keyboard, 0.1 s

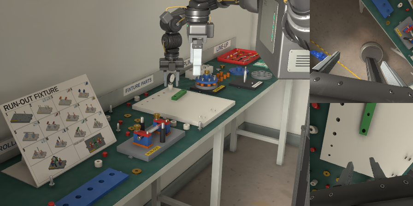R 76 671 1955, 0 100 0, 100 0 4, 44. L 110 339 1150, 0 100 0, 2 0 100, 110. Base. Camera 781, 0 37 93, 100 0 0

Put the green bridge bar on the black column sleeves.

R> d9 f5 w22 e4
